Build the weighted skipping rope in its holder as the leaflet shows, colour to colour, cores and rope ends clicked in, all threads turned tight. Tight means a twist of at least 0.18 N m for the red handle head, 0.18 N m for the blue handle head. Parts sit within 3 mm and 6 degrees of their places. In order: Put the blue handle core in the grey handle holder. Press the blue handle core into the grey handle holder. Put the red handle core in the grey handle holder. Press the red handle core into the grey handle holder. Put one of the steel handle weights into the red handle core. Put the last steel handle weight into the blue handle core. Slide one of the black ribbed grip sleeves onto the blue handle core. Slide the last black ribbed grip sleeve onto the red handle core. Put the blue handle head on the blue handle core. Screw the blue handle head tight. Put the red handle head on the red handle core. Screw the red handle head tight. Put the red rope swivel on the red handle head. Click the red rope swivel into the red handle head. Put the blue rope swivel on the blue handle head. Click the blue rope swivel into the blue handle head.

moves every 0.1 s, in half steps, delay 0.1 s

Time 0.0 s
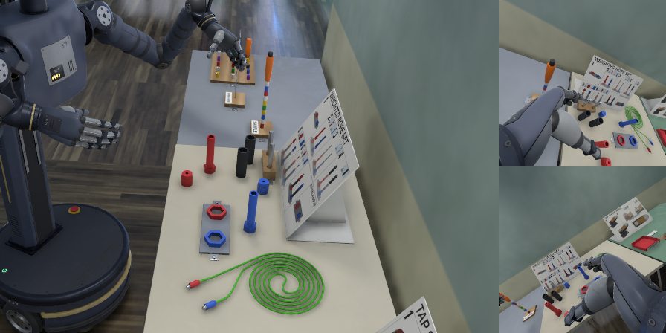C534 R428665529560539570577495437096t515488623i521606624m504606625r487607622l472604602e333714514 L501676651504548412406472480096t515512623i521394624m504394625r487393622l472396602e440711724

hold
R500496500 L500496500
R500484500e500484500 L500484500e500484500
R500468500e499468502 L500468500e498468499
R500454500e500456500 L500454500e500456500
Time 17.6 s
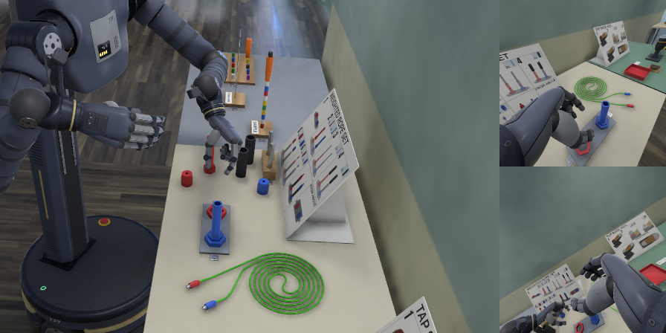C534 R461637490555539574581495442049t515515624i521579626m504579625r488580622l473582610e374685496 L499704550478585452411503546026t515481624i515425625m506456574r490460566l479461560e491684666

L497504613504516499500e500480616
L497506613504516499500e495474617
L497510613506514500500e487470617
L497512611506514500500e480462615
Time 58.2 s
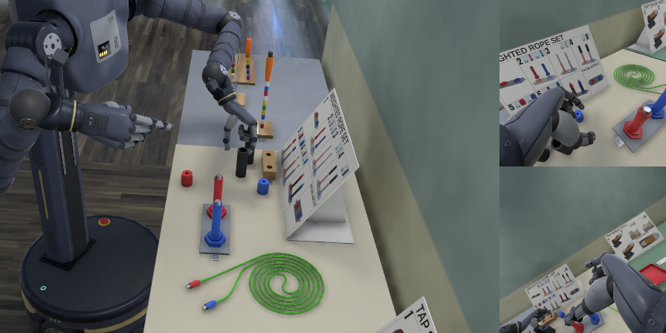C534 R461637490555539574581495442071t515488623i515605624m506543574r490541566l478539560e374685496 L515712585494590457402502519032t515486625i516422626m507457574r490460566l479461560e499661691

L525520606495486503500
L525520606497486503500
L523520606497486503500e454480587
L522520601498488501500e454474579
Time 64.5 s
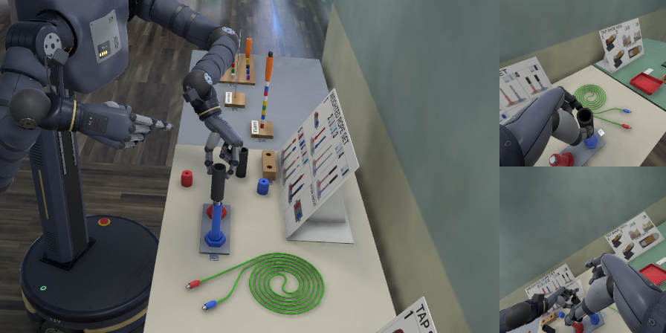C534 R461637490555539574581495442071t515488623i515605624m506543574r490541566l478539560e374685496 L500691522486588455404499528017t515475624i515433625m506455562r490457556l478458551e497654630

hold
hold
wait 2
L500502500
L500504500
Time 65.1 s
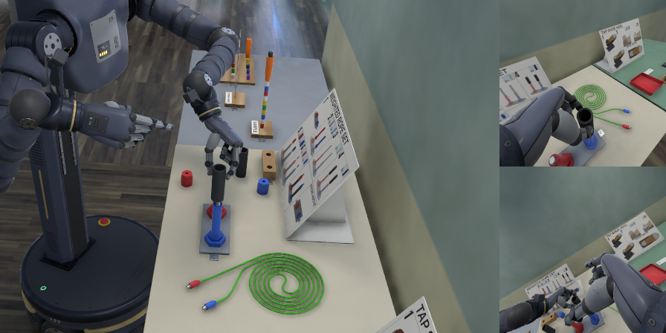C534 R461637490555539574581495442071t515488623i515605624m506543574r490541566l478539560e374685496 L500692521486588455404499528017t515475624i515433625m506455562r490457556l478458551e497655630

L500504500498500499500
L499504502t500486497
L499508502
L502512501
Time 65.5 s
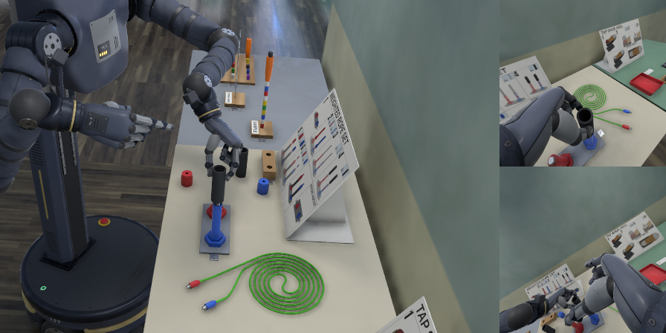C534 R461637490555539574581495442071t515488623i515605624m506543574r490541566l478539560e374685496 L500693522486588454404500528017t514475624i515433625m506455562r490457556l478458551e497656631

L502514501
L500514500
L500514500
L500512500
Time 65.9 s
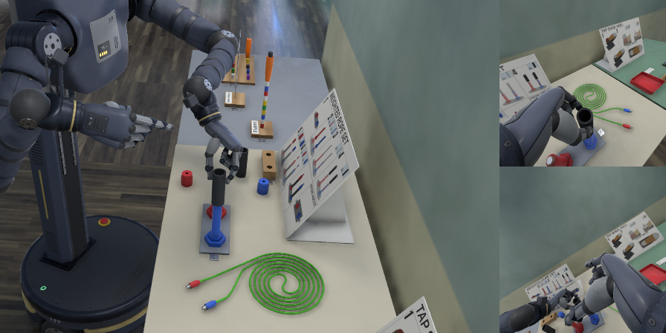C534 R461637490555539574581495442071t515488623i515605624m506543574r490541566l478539560e374685496 L500696521486588454404500528017t514475624i515433625m506455562r490457556l478458551e496657631

L499508502
hold
hold
hold
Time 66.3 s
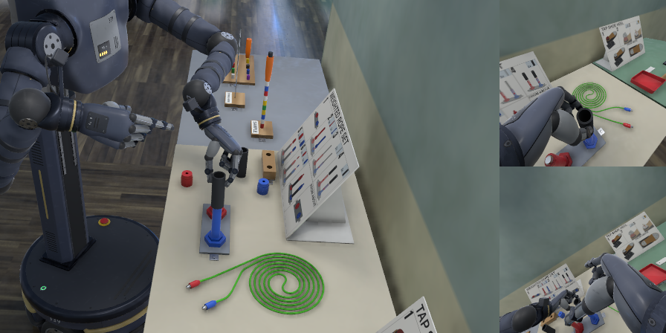C534 R461637490555539574581495442071t515488623i515605624m506543574r490541566l478539560e374685496 L500697522486588454404500528017t514475624i515433625m506455562r490457556l478458551e496658631

hold
L500518500
L500540500
L500554500e492524500
L500558500e491524502
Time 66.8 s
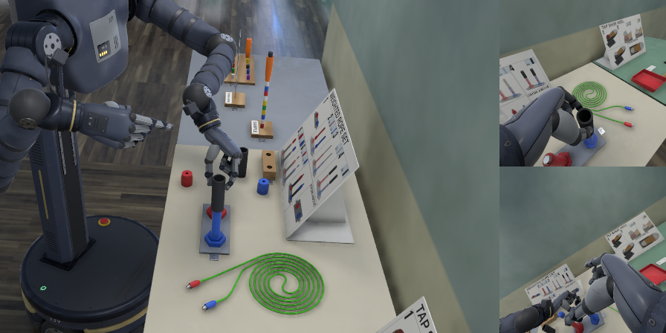C534 R461637490555539574581495442071t515488623i515605624m506543574r490541566l478539560e374685496 L500704521486588454404499528017t514475624i515433625m506455562r490457556l478458551e495661631

L500560500e489526501
L498562501e487530501
L499556502e488528499
L500550500e488524499
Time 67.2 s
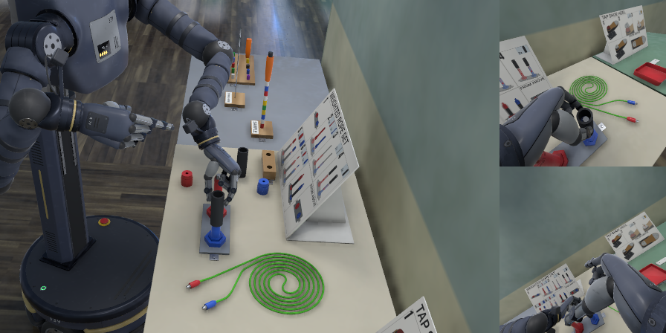C534 R461637490555539574581495442071t515488623i515605624m506543574r490541566l478539560e374685496 L500717521486588454404500528016t514475624i515433625m506455562r490457556l478458551e493667631

L500540500e490518499
L500526500t501489498i502510498
L499514502t500496499i500503499
Lt500501500i500499500
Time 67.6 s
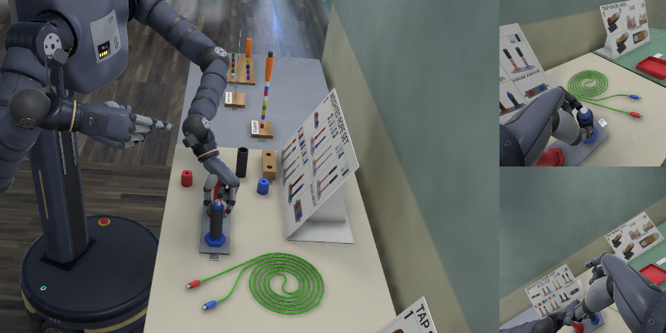C534 R461637490555539574581495442071t515488623i515605624m506543574r490541566l478539560e374685496 L500723521486588454404499528017t514476624i515433626m506455562r490457556l478458551e491670631

Lt500502500i500498500
Lt500503500i500497500
Lt500504500i500496500
Lt501504500i500495500m500501505r500502504l500502503
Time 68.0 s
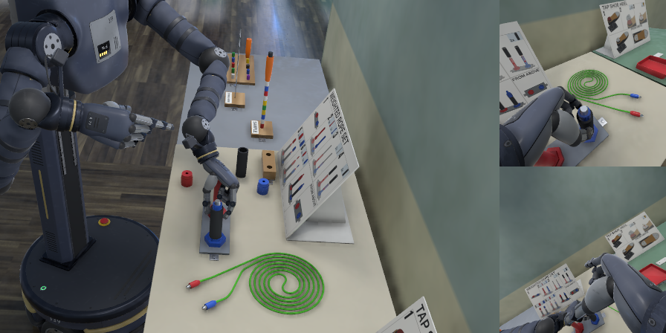C534 R461637490555539574581495442071t515488623i515605624m506543574r490541566l478539560e374685496 L500723521486588454404500528022t514479624i515429626m506455562r490457556l478458551e491670631

Lm500502507l500501503
Lm500501508r500502507l501502505
Lm500500506r500500504l501501503
Lm500500504r500500504
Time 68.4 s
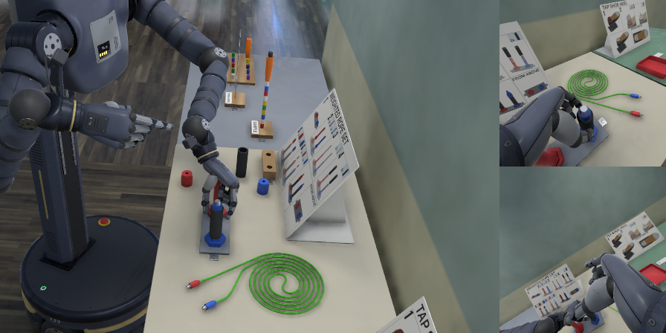C534 R461637490555539574581495442071t515488623i515605624m506543574r490541566l478539560e374685496 L500723522486588454404500528026t515481624i515425626m506456571r490459562l479460556e491670631

Ll500500502
Lm500500502r500500502
Lr500500502l500500502
hold
L501496502t500504500i500496500r500501501l500500501
L503478511
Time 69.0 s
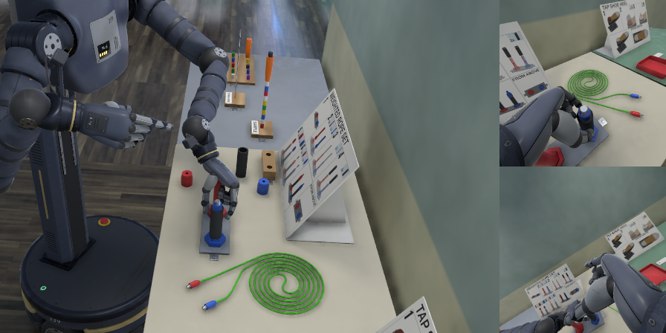C534 R461637490555539574581495442071t515488623i515605624m506543574r490541566l478539560e374685496 L500723522486588454404500528027t515482624i515424626m506457574r490459566l478460559e491670631

L506456522l501500501
L510436540500498500500
L514426557500496500500e538464552
L517430575500494500500e540464569
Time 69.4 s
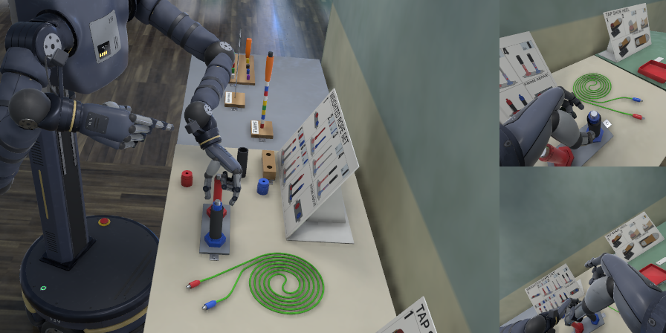C534 R461637490555539574581495442071t515488623i515605624m506543574r490541566l478539560e374685496 L502711530487588453404500527032t515485624i515421626m506457574r490460566l479460559e497665639

L519444590500494500500e536470582
L519466600500492500500
L519484607500490500500
L520498609499490502500e510498600
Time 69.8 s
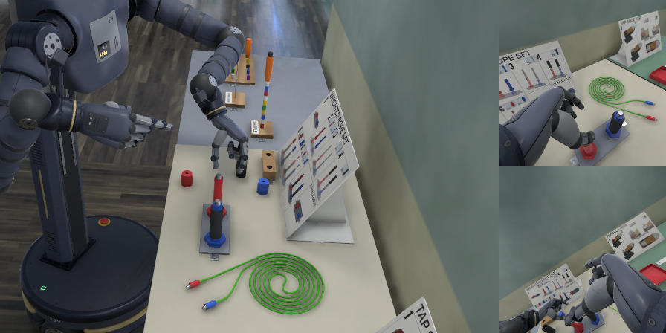C534 R461637490555539574581495442071t515488623i515605624m506543574r490541566l478539560e374685496 L507703553491587452402501520032t515485624i515421626m506457574r490460566l479460559e503662658

L520506609499492502500e505494605
L520512611502492501500
L518516609502490501500
L519522607500490500500e481500603
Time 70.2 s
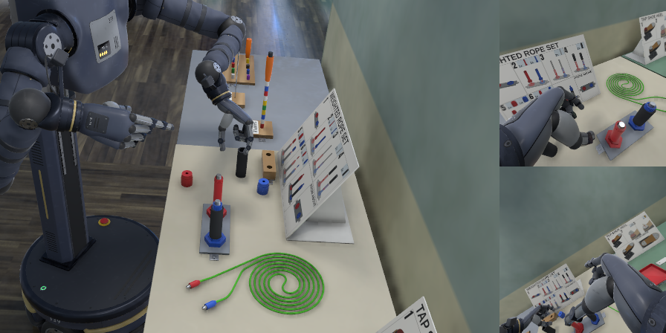C534 R461637490555539574581495442071t515488623i515605624m506543574r490541566l478539560e374685496 L510705573494587452401500514032t515485624i515421626m506457574r490460566l479460559e502662680

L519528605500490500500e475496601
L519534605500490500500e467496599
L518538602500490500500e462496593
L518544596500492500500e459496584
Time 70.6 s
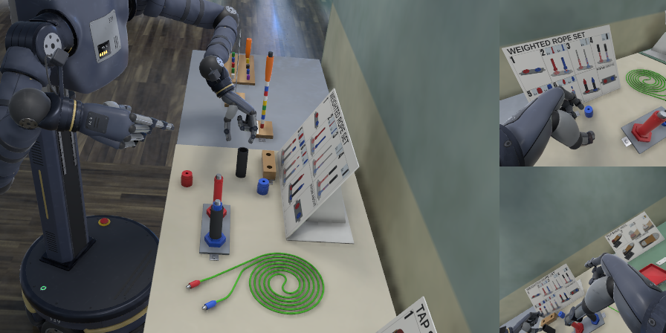C534 R461637490555539574581495442071t515488623i515605624m506543574r490541566l478539560e374685496 L515711595497587451400501506032t515485624i515421626m506457574r490460566l479460559e495661701

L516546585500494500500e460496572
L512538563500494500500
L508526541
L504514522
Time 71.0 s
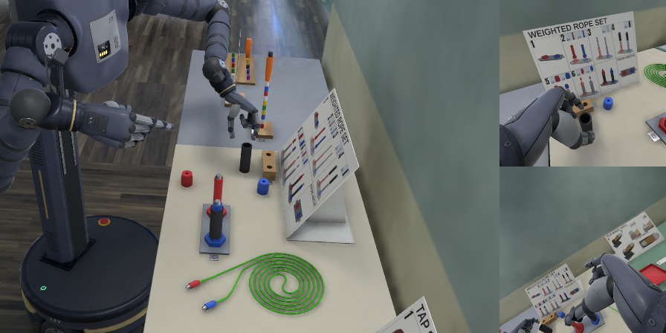C534 R461637490555539574581495442071t515488623i515605624m506543574r490541566l478539560e374685496 L517719610499587451400501502032t515485624i515421626m506457574r490460566l479460559e488660712

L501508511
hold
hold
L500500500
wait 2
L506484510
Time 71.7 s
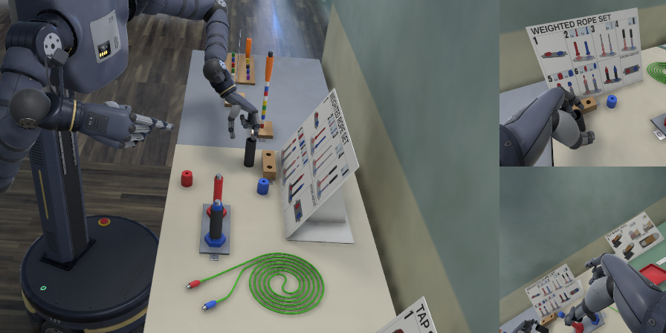C534 R461637490555539574581495442071t515488623i515605624m506543574r490541566l478539560e374685496 L517720611499587451400501502032t515485624i515421626m506457574r490460566l479460559e487660714

L515472521
L525480538500498500500
L529496545
L525512540
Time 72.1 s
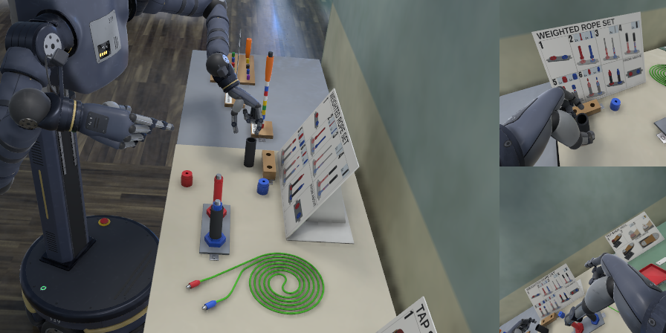C534 R461637490555539574581495442071t515488623i515605624m506543574r490541566l478539560e374685496 L522717618500587451400500501032t515485624i515421626m506457574r490460566l479460559e484656719

L516520525
L508518510
L503510503
hold
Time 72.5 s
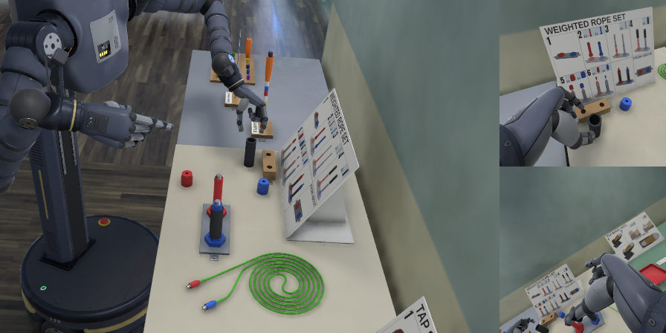C534 R461637490555539574581495442071t515488623i515605624m506543574r490541566l478539560e374685496 L524720621500587451400500501032t515485624i515421626m506457574r490460566l479460559e483656721

hold
hold
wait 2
L500512494502502501500
L500526485
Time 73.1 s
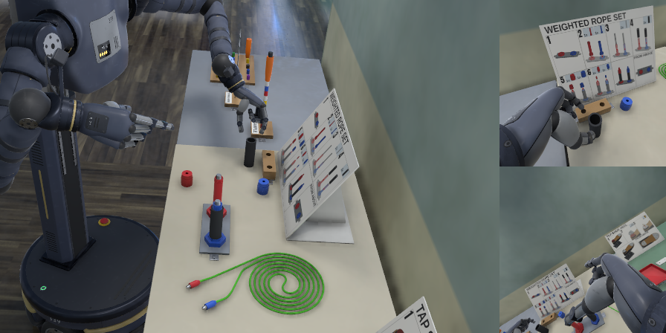C534 R461637490555539574581495442071t515488623i515605624m506543574r490541566l478539560e374685496 L524720621500587451400500502032t515485624i515421626m506457574r490460566l479460559e483656720

L501534482e514516477
L501534482
L500530484
L497524487t500495500i500504500
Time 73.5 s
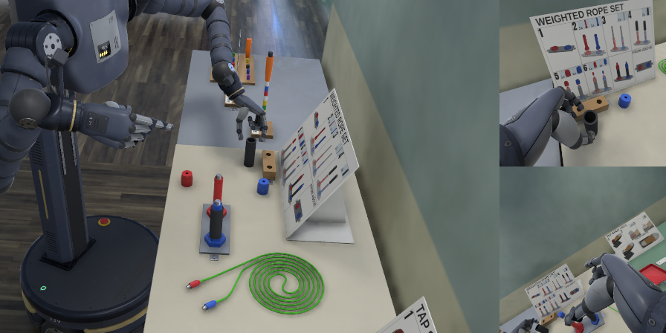C534 R461637490555539574581495442071t515488623i515605624m506543574r490541566l478539560e374685496 L524727617499588452400500502032t515485624i515421626m506457574r490460566l479460559e486660716

L500514492t500494500i500505500
L501508498t500494500i500506500
Lt500495500i500506500
L500500500t500496500i500506500
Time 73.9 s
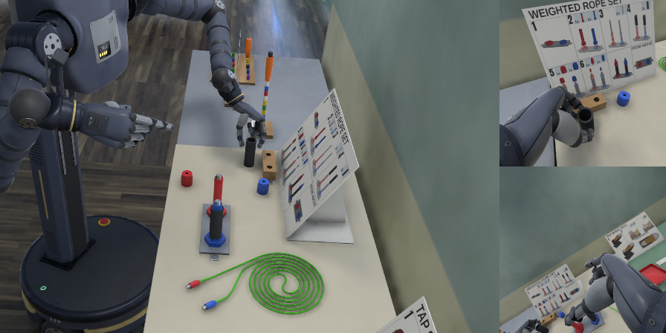C534 R461637490555539574581495442071t515488623i515605624m506543574r490541566l478539560e374685496 L524730616499588452400500502023t515479625i515427626m506457574r490460566l479460559e486662715

Lt500496500i500506500
Lt500496500i500506500
Lt500499500i500502500
Lt501495499i501506499m500500499r500500499
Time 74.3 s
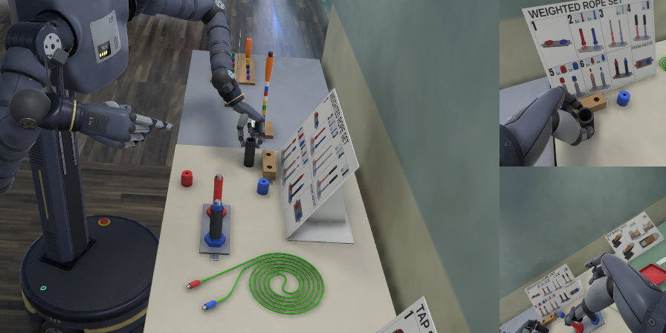C534 R461637490555539574581495442071t515488623i515605624m506543574r490541566l478539560e374685496 L524730616499588452400500502017t515476625i515431626m506457574r490460566l479460559e486662715

Lt501490498i501511497m500500497r500500497l500500498
Lt501486497i502514496
Lm500500497r500500497l501500497
Lt501485496i502514496m500500497r500500497
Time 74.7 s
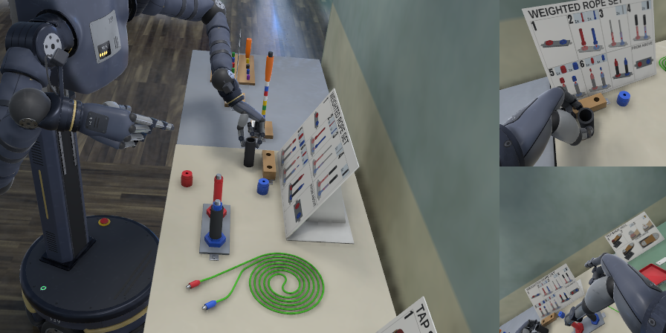C534 R461637490555539574581495442071t515488623i515605624m506543574r490541566l478539560e374685496 L524730616499588452400500502016t515476625i516433625m506456571r490460563l479460557e486662715

L498496499m500500497r500500497l500500498
L499476498m500500497r500500497l500500498
L497454495
L492434477499502502500t501486497m500500497r500499497l500499498
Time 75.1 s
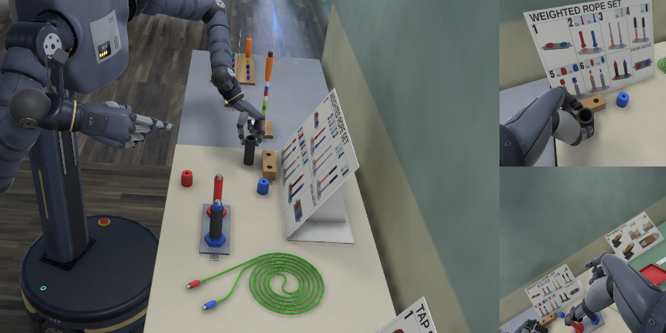C534 R461637490555539574581495442071t515488623i515605624m506543574r490541566l478539560e374685496 L524725615499588452400500502016t515475624i515433625m506456567r490460560l479460554e486660715

L485426457499506502500e524474482
L476434434500510500500m500500497l500499498
L470448417502510501500m500499498r499499498l500499498
L467456408500510500500
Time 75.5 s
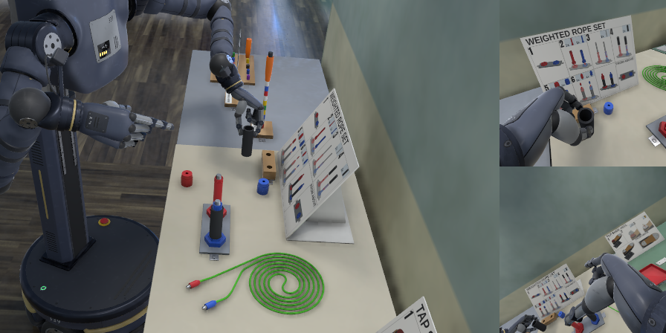C534 R461637490555539574581495442071t515488623i515605624m506543574r490541566l478539560e374685496 L519712602496588452400500508016t515475624i515433625m506456564r490459557l478459552e493658707

L467456406500510500500e540504420
L467458406500512500500m500499499r500498499e539496415
L467458408500512500500e534492412
L465460408499510502500e528492410
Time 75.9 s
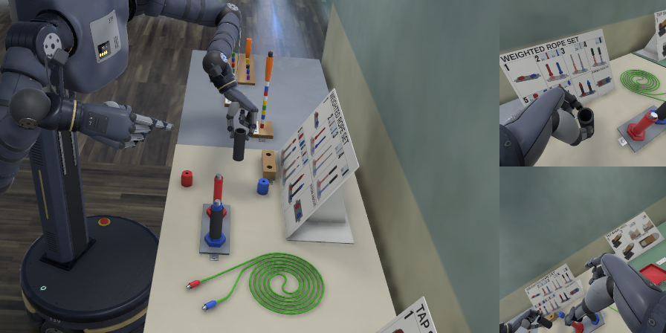C534 R461637490555539574581495442071t515488623i515605624m506543574r490541566l478539560e374685496 L511702580491588453401499517017t515475624i515433625m506455563r490457556l478458551e501658690

L467458408499510502500e524490411
L467458408500510500500e519490408
L467458408498510499500e513486406
L468460411498510499500
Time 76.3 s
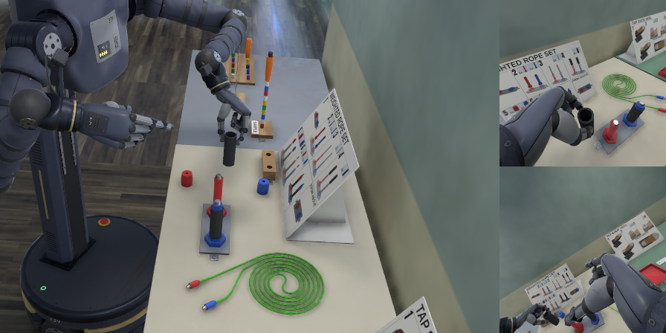C534 R461637490555539574581495442071t515488623i515605624m506543574r490541566l478539560e374685496 L505694563488587453403499523017t515475624i515433625m506455563r490457556l478458551e505655670

L472464420500508500500
L480484445500506500500
L487504470
L495512488
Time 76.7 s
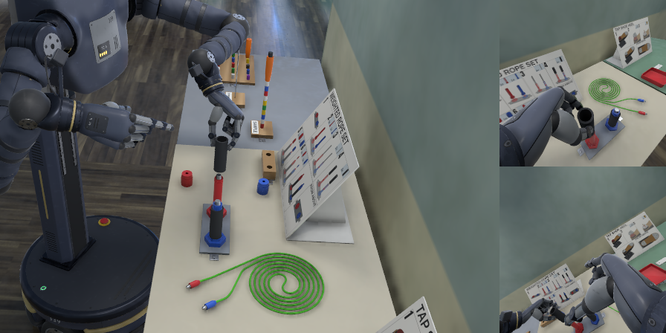C534 R461638490555539574581495442071t515488623i515605624m506543574r490541566l478539560e374685496 L500691550486588454404499528017t515475624i515433625m506455563r490457556l478458551e505654657

L499508496
hold
L500500500
hold
hold
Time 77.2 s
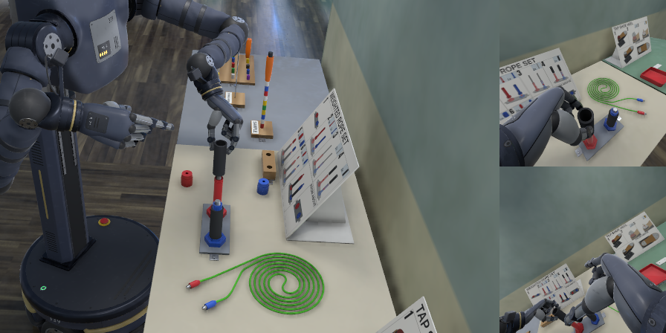C534 R461637490555539574581495442071t515488623i515605624m506543574r490541566l478539560e374685496 L500692549486587454404499528017t515475624i515433625m506455563r490457556l478458551e505655657

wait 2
L500504500
L500508500
L499512502
L501512502
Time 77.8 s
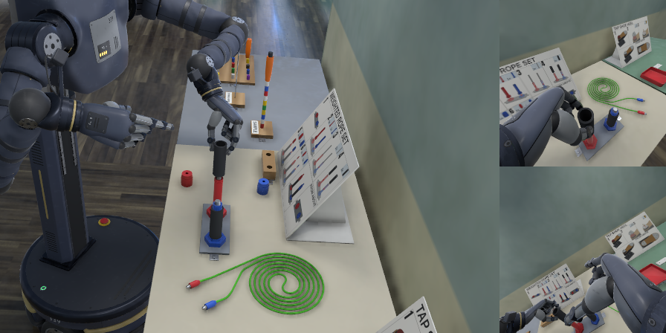C534 R461637490555539574581495442071t515488623i515605624m506543574r490541566l478539560e374685496 L500693549486587454404499528017t515475624i515433625m506455563r490457556l478458551e504656657

L502514501
L500514500e499502502
L498514499e500500500
L500512500
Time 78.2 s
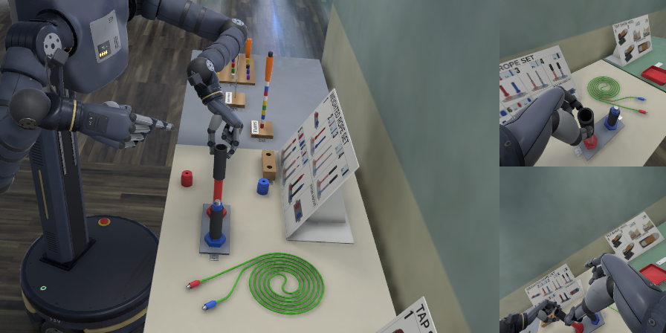C534 R461637490555539574581495442071t515488623i515605624m506543574r490541566l478539560e374685496 L500696549486587454404499528017t515475624i515433625m506455563r490457556l478458551e504657657

hold
L499502502
hold
hold
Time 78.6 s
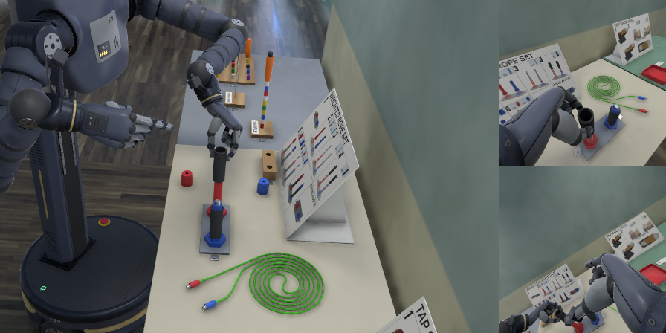C534 R461637490555539574581495442071t515488623i515605624m506543574r490541566l478539560e374685496 L500697549486587454404499527017t515475624i515433625m506455563r490457556l478458551e504657657

L500518500
L500540500
L498554499
L500558500
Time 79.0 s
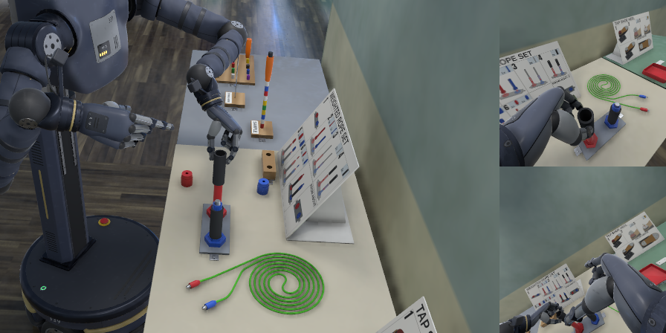C534 R461637490555539574581495442071t515488623i515605624m506543574r490541566l478539560e374685496 L500703549486587454404499528017t515475624i515433625m506455563r490457556l478458551e503661657

L500562500e491528504
L500562500e489526501
L499556502e489526501
L499550502
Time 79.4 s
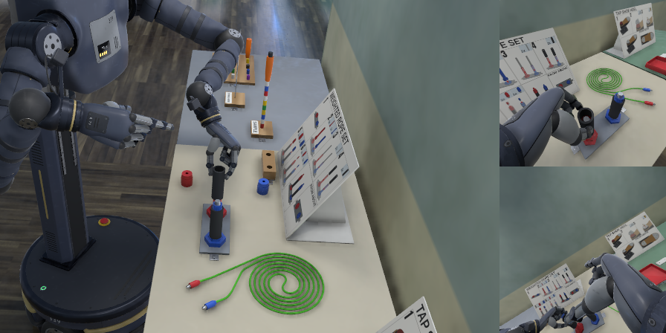C534 R461637490555539574581495442071t515488623i515605624m506543574r490541566l478539560e374685496 L500716549486587454404499528017t515475624i515433625m506455563r490457556l478458551e500667657

L499540502
L500526500t501489498i501510498
L500512500t500496499i500503499
L500504500t500501500i500499500
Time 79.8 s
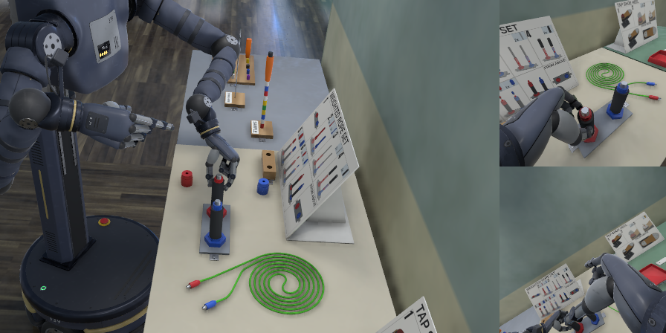C534 R461637490555539574581495442071t515488623i515605624m506543574r490541566l478539560e374685496 L500723549486587454404499528017t515476624i515433626m506455563r490457556l478458551e499671658

Lt500502500i500498500
Lt500503500i500497500
Lt500504500i500496500
Lt500505500i500495500m500501505r500502504l500501501
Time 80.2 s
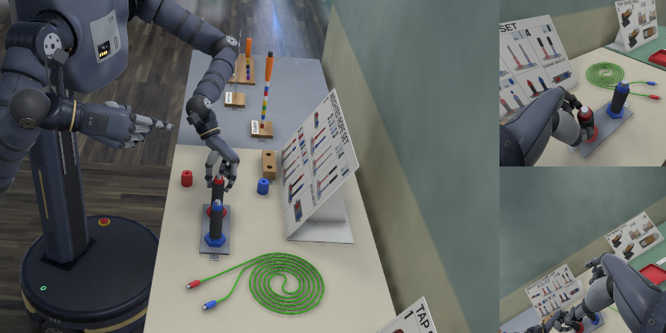C534 R461637490555539574581495442071t515488623i515605624m506543574r490541566l478539560e374685496 L500723549486587454404499528024t515480624i515428626m506455563r490457556l478458551e499671658

Lt500503500m500502507r500501504l501502505
Lt500501500m500502507r500502507l500501504
Lm500500506l500501502
Lm500500504r500500503l500500502
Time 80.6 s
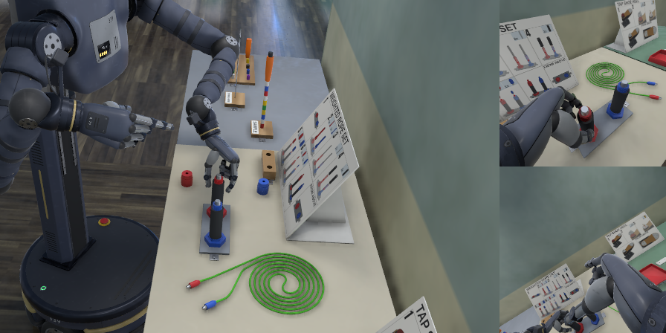C534 R461637490555539574581495442071t515488623i515605624m506543574r490541566l478539560e374685496 L500723549486587454404499528026t515482624i515425626m506457571r490460563l478460555e499671657

Lm500500503r500500502
Lr500500502
Lr500500502l500500502
hold
Lr500500501
R501498502502500499500 Ll501500501
R504492509507498498500
